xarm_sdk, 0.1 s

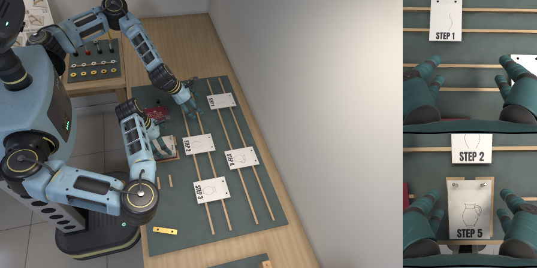R 406 -47 872, 40 0 -92, -1 -100 0, 92, tips 19 -54 132, 19 54 131, -19 55 132, -19 -55 132. L 563 95 891, 57 -1 -82, -1 -100 0, 88, tips 19 53 131, 19 -52 131, -19 -53 131, -19 52 132. Base. Camera 384 -607 1711, 17 55 -82, 97 -23 5
right.set_servo_cartesian([405.9, -46.5, 871.6, -179.9, -23.5, -0.5])
right.set_gripper_position(702)
right.move_thumb(18.6, -54.1, 131.5)
right.move_index(18.6, 54.3, 131.4)
right.move_middle(-18.6, 55.3, 131.6)
right.move_ring(-18.6, -54.6, 131.7)
left.set_servo_cartesian([563.2, 94.9, 891.3, 179.8, -34.8, -0.2])
left.set_gripper_position(671)
left.move_thumb(18.6, 52.6, 131.4)
left.move_index(18.6, -51.8, 130.6)
left.move_middle(-18.6, -52.7, 130.9)
left.move_ring(-18.6, 52.4, 131.6)
base.move(0.0, 0.0, 0.0)

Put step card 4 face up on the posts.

right.set_servo_cartesian([431.5, -54.8, 910.3, -179.9, -23.5, -0.5])
right.set_gripper_position(677)
right.move_thumb(18.6, -52.5, 131.5)
right.move_index(18.6, 51.1, 131.5)
right.move_middle(-18.6, 53.0, 131.6)
right.move_ring(-18.6, -52.3, 131.7)
left.set_servo_cartesian([563.1, 94.9, 891.3, 179.8, -34.8, -0.2])
left.set_gripper_position(674)
left.move_thumb(18.6, 52.9, 131.5)
left.move_index(18.6, -52.7, 131.1)
left.move_middle(-18.6, -53.1, 131.7)
left.move_ring(-18.6, 52.8, 131.5)
base.move(-0.2, -0.2, 0.0)
